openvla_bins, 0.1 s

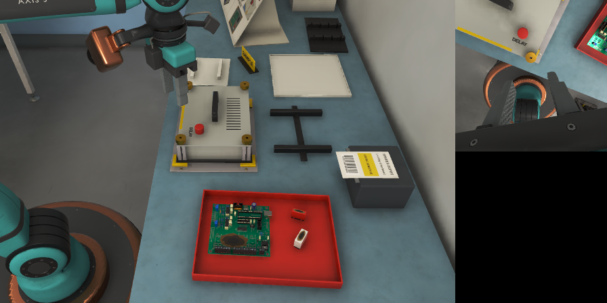R -106 -120 792, 0 71 70, 59 57 -57, 44. Camera 671, 0 -71 -70

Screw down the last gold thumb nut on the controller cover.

128 128 128 128 128 128 103
